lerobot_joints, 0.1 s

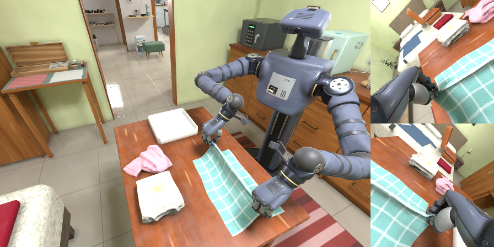R joints 81 17 -83 97 -135 96 -91, 572 -17 98, -1 -1 -100, 97 -24 0, 0, tips 17 34 123, 21 47 125, 4 43 123, -12 47 122, -28 49 109. L joints 53 42 -35 87 53 -77 10, 647 296 98, -1 0 -100, -97 24 1, 0, tips 15 -39 125, 22 -49 125, 4 -48 126, -12 -46 122, -28 -49 110. Torso joints 570. Base. Camera 1032 408 679, -47 -65 -60, -80 59 0
{"right_j1.pos": 80.8, "right_j2.pos": 17.2, "right_j3.pos": -82.9, "right_j4.pos": 96.7, "right_j5.pos": -135.2, "right_j6.pos": 96.2, "right_j7.pos": -91.3, "right_grip.pos": 0, "right_thumb_x.pos": 16.7, "right_thumb_y.pos": 34.4, "right_thumb_z.pos": 122.9, "right_index_x.pos": 21.3, "right_index_y.pos": 47.1, "right_index_z.pos": 124.6, "right_middle_x.pos": 4.1, "right_middle_y.pos": 43.2, "right_middle_z.pos": 123.4, "right_ring_x.pos": -12.4, "right_ring_y.pos": 47.1, "right_ring_z.pos": 122.1, "right_little_x.pos": -27.6, "right_little_y.pos": 49.2, "right_little_z.pos": 108.7, "left_j1.pos": 53.1, "left_j2.pos": 42.4, "left_j3.pos": -34.6, "left_j4.pos": 86.6, "left_j5.pos": 53.0, "left_j6.pos": -77.4, "left_j7.pos": 9.8, "left_grip.pos": 0, "left_thumb_x.pos": 14.8, "left_thumb_y.pos": -38.6, "left_thumb_z.pos": 124.9, "left_index_x.pos": 21.8, "left_index_y.pos": -49.1, "left_index_z.pos": 125.3, "left_middle_x.pos": 3.9, "left_middle_y.pos": -48.3, "left_middle_z.pos": 125.7, "left_ring_x.pos": -12.4, "left_ring_y.pos": -46.4, "left_ring_z.pos": 121.9, "left_little_x.pos": -27.9, "left_little_y.pos": -48.8, "left_little_z.pos": 109.6, "t1.pos": 570.1, "forward.pos": 0.0, "left.pos": 0.0, "turn_left.pos": 0.0}

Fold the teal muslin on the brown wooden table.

{"right_j1.pos": 82.6, "right_j2.pos": 17.8, "right_j3.pos": -81.7, "right_j4.pos": 96.8, "right_j5.pos": -133.3, "right_j6.pos": 97.1, "right_j7.pos": -92.7, "right_grip.pos": 0, "right_thumb_x.pos": 19.1, "right_thumb_y.pos": 65.5, "right_thumb_z.pos": 108.0, "right_index_x.pos": 18.2, "right_index_y.pos": 27.7, "right_index_z.pos": 114.1, "right_middle_x.pos": 5.2, "right_middle_y.pos": 37.1, "right_middle_z.pos": 119.7, "right_ring_x.pos": -12.4, "right_ring_y.pos": 47.9, "right_ring_z.pos": 122.0, "right_little_x.pos": -27.6, "right_little_y.pos": 49.2, "right_little_z.pos": 108.7, "left_j1.pos": 55.7, "left_j2.pos": 41.5, "left_j3.pos": -34.7, "left_j4.pos": 86.2, "left_j5.pos": 53.1, "left_j6.pos": -79.9, "left_j7.pos": 10.1, "left_grip.pos": 0, "left_thumb_x.pos": 20.0, "left_thumb_y.pos": -76.7, "left_thumb_z.pos": 104.5, "left_index_x.pos": 18.8, "left_index_y.pos": -28.2, "left_index_z.pos": 114.3, "left_middle_x.pos": 5.1, "left_middle_y.pos": -36.9, "left_middle_z.pos": 119.0, "left_ring_x.pos": -12.4, "left_ring_y.pos": -46.4, "left_ring_z.pos": 121.9, "left_little_x.pos": -27.9, "left_little_y.pos": -48.8, "left_little_z.pos": 109.6, "t1.pos": 570.1, "forward.pos": 0.0, "left.pos": 0.0, "turn_left.pos": 0.0}
